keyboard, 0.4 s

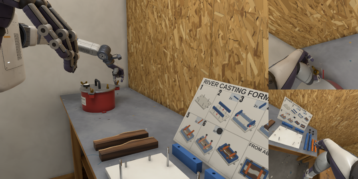R -155 39 325, 0 100 0, 99 0 12, 96, tips 15 -12 123, 21 106 124, 4 106 125, -13 107 122, -28 104 102. L -110 294 1412, 0 100 0, -58 0 -81, 34, tips 20 -13 124, 15 -81 125, 6 -43 74, -10 -40 66, -22 -39 60. Camera 450, 0 24 97, 100 2 0

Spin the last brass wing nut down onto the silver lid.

L> a1 w30 z4 thumb -4 1 0
